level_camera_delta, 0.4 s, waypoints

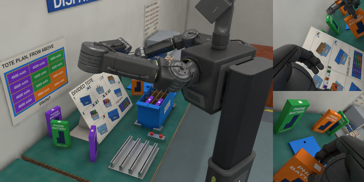R 20 676 1493, 0 100 0, -4 0 100, 17, tips 12 25 104, 19 54 105, 5 54 105, -8 34 51, -17 32 46. L -84 536 1194, 0 100 1, 37 0 -93, 36, tips 12 -15 105, 20 -63 105, 6 -64 106, -8 -33 55, -18 -33 50. Base. Camera 839, 1 47 88, 100 -2 0

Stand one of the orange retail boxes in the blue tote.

R554368453499448500485t502519493i500491497m500490496r500500500l501500500 L500500500t500500500i500500500r500500500l500500500 B500500500
